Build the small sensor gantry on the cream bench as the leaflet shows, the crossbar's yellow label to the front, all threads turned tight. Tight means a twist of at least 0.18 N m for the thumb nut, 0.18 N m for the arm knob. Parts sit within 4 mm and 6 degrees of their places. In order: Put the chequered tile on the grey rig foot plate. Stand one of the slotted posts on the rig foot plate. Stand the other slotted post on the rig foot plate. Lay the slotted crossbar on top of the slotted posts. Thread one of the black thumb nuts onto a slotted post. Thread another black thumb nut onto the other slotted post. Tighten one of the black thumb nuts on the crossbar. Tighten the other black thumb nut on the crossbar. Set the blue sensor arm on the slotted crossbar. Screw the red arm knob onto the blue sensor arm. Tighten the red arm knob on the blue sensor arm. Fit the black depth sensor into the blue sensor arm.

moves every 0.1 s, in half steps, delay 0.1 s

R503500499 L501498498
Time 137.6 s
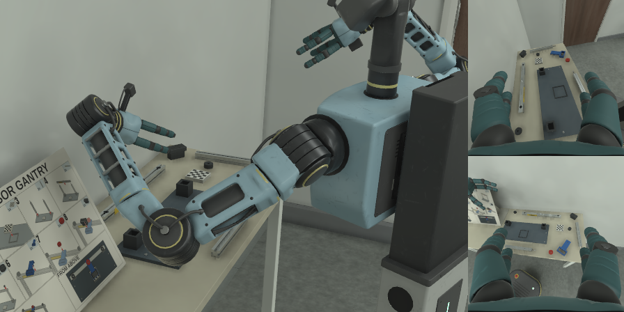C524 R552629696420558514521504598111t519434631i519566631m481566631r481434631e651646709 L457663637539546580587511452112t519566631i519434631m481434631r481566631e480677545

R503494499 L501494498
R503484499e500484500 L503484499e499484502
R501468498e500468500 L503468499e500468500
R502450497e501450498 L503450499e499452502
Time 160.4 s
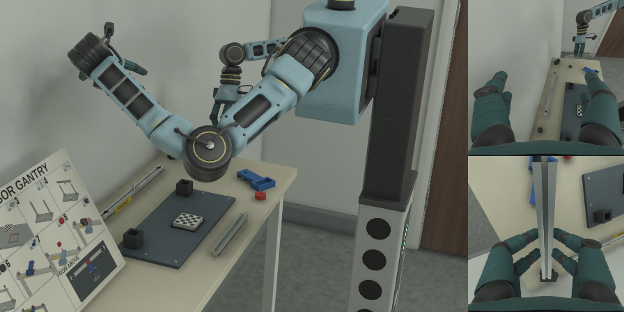C524 R504704750498592461439468428013t519485628i519514629m481515629r481486629e581643786 L438635652506546589599511488112t519566631i519434631m481434631r481566631e495648575

R451438399411566458500
R445452394412566456500
R440468386412566456500e474560456
R434482381413566454500
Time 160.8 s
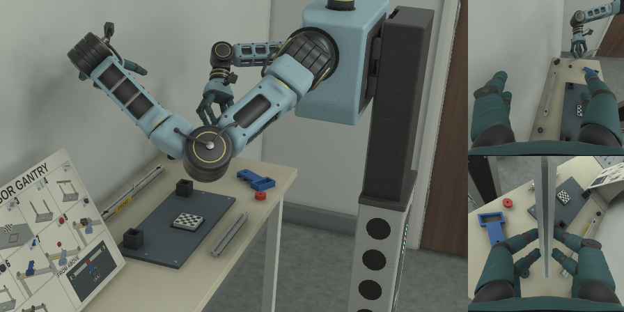C524 R495694733495564423411462475013t519485628i519514629m481515629r481486629e575650781 L438635652506546589599511488112t519566631i519434631m481434631r481566631e495648575

R433498378418564454500
R432508380424560456500
R440516394436550462500
R452518414450540470500
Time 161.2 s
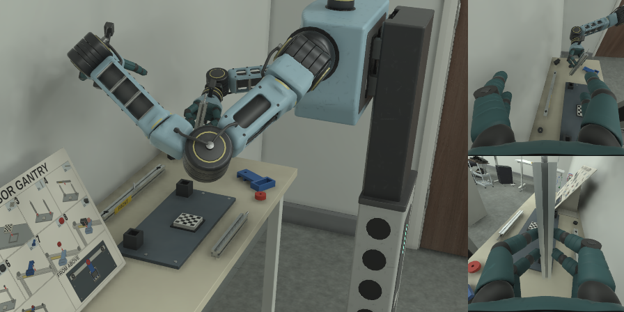C524 R484693713477529407403485520013t519485628i519514629m481515629r481486629e572661772 L438635652506546589599511488112t519566631i519434631m481434631r481566631e495648575

R471514445470526481500
hold
R496504491t500526486
hold
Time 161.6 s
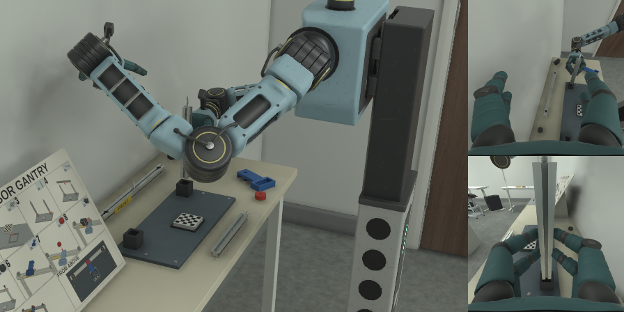C524 R479695704466516407406500534013t519485628i519514629m481515629r481486629e571668764 L438635652506546589599511488112t519566631i519434631m481434631r481566631e495648575

hold
hold
R503502499
R503506499
R501510498
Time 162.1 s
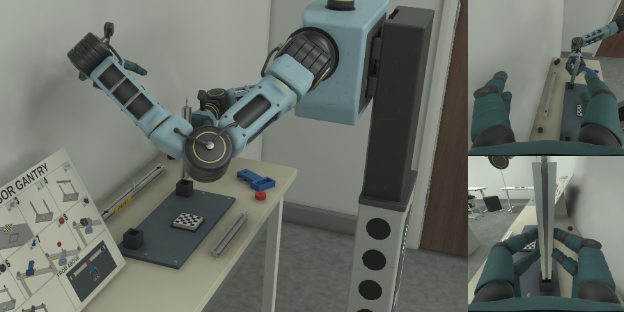C524 R478695704466515407406500535013t519485629i519514629m481515629r481486629e571669763 L438635652506546589599511488112t519566631i519434631m481434631r481566631e495648575

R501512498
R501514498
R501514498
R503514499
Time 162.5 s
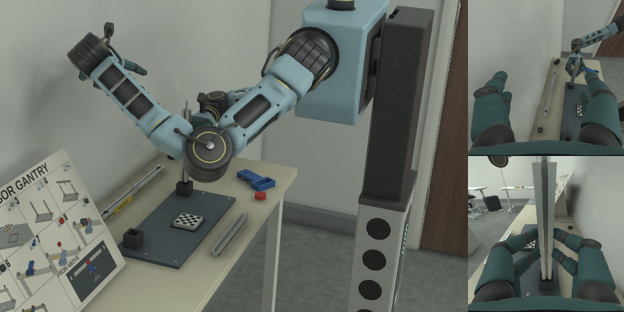C524 R478697704466515407406500535013t519485629i519514629m481515629r481486629e571669762 L438635652506546589599511488112t519566631i519434631m481434631r481566631e495648575

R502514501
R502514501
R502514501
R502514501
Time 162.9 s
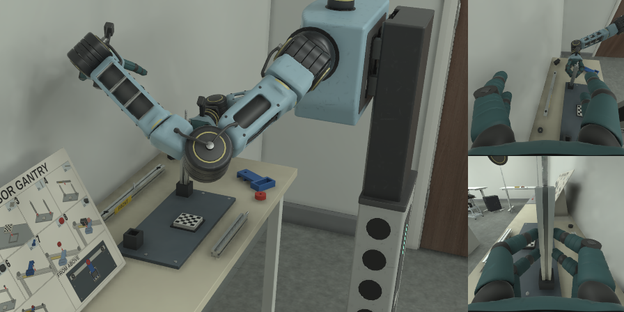C524 R478700704466515407406500535013t519485629i519514629m481515629r481486629e570670761 L438635652506546589599511488112t519566631i519434631m481434631r481566631e495648575

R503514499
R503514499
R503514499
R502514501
